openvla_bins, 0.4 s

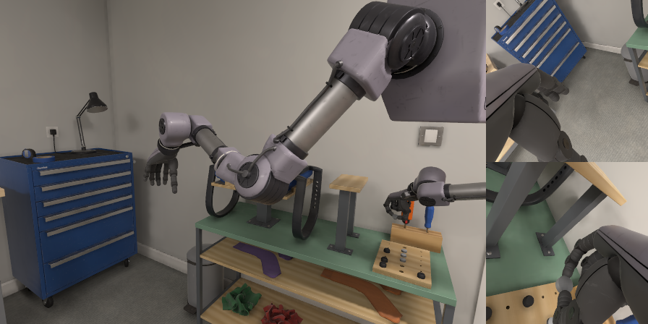R 596 216 1033, 4 95 31, -21 -30 93, 8, tips 16 28 108, 22 59 110, 5 43 70, -11 40 62, -27 38 56. L -243 76 857, -2 99 17, 58 15 -80, 96, tips 15 12 123, 26 -105 124, 5 -106 125, -16 -106 122, -40 -102 103. Base. Camera 1263, 2 -99 -17

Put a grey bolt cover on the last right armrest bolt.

117 58 155 149 127 120 12 128 128 128 128 128 128 128 128 128 128 128 128 128 128 128 128 128 128 128 128 128 255 128 128 128 128 128 128 128 128 128 128 128 128 128 128 128 128 128 128
